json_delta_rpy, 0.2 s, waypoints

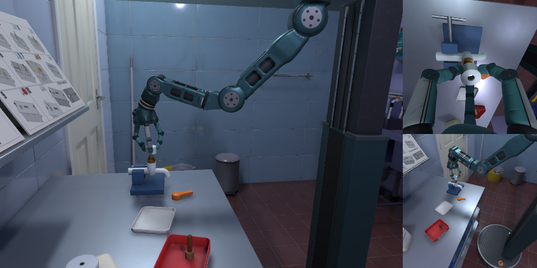R 602 -72 154, -13 5 -99, -93 34 14, 34, tips 0 -24 152, 23 13 151, -21 12 152. Base. Camera 438 945 458, -3 -97 -24, -100 2 1

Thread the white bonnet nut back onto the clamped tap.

{"arm": {"position": {"x": 0.5, "y": -0.1, "z": -12.1}, "rotation": {"roll": -0.3, "pitch": -1.1, "yaw": 0.0}, "grip": 0.13, "thumb": {"thumb_x": 0.0, "thumb_y": 18.8, "thumb_z": -8.6}, "index": {"index_x": -23.4, "index_y": -13.6, "index_z": -12.5}, "middle": {"middle_x": 22.8, "middle_y": -13.1, "middle_z": -12.1}}}
